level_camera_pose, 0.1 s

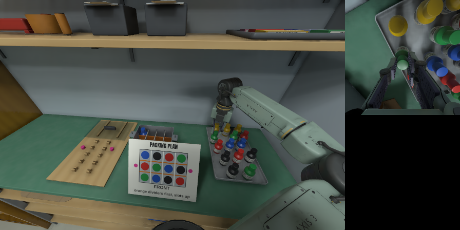R 227 442 451, 0 100 0, 87 0 -50, 22. Base. Camera 527, 0 60 80, 100 0 0
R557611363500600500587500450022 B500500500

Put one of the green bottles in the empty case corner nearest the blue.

R557609363500600500587500450017
